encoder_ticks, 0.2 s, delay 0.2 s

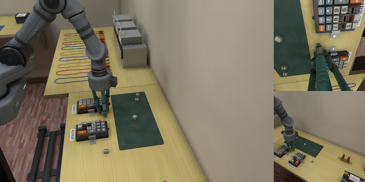R joints -48 60 36 120 -7 27 33, 482 54 17, 0 0 -100, -78 -63 0, 29. Torso joints 775. Base. Camera 486 -831 687, 14 83 -54, 98 -17 -1
1497,2728,2458,3418,1968,2356,2426,29,775,0,0,2048

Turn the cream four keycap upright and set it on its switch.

1497,2728,2459,3417,1968,2356,2426,18,775,0,0,2048
